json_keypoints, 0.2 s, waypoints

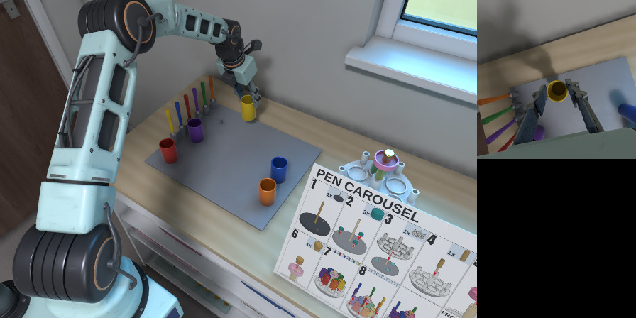R 718 162 136, 35 -2 -94, -3 -100 1, 47. Base. Camera -7 -331 822, 53 40 -74, 57 -82 -4
{"arm": {"points": [676.0, 164.4, 249.0, 718.4, 195.7, 136.2, 716.7, 129.2, 136.7]}, "base": [0.0, 0.0, 0.000]}

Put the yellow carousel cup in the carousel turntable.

{"arm": {"points": [675.2, 161.8, 304.7, 719.0, 188.9, 191.9, 714.0, 126.3, 192.4]}}
